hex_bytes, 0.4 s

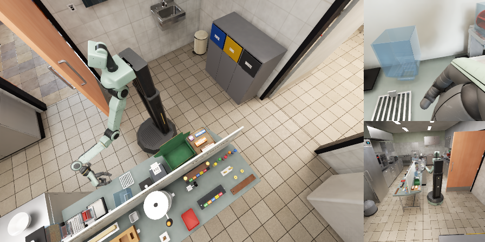R -650 1267 81, 65 74 18, 19 8 -98, 14, tips 20 33 149, 20 79 150, 8 53 89, -13 48 80. Base. Camera 1353, -4 91 42, 100 4 0

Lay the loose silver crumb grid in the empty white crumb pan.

86B7338798D681D6F1F5680E8A07F181B7827E77FF8037DD8008007E4800800800
